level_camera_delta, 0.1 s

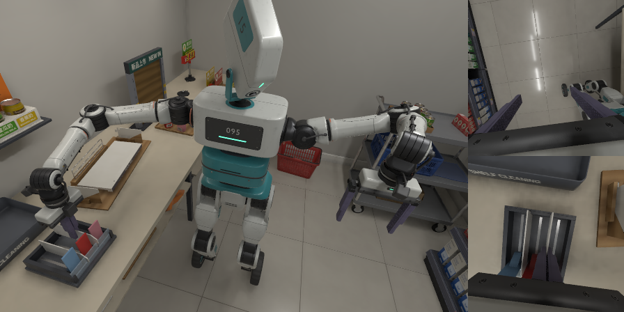R -502 776 523, 0 100 0, 26 0 97, 2. L 411 545 446, 0 100 0, -97 0 25, 128. Base. Camera 851, 4 60 80, 100 -7 0

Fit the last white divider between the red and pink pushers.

R500502500500500500498 B500500500
